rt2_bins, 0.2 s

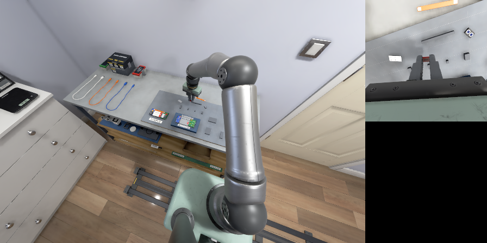R 562 319 65, 0 0 -100, -21 -98 0, 13. Base. Camera -3 174 706, 50 18 -85, 34 -94 0

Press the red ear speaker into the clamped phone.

0 112 120 132 128 127 179 255 128 128 128
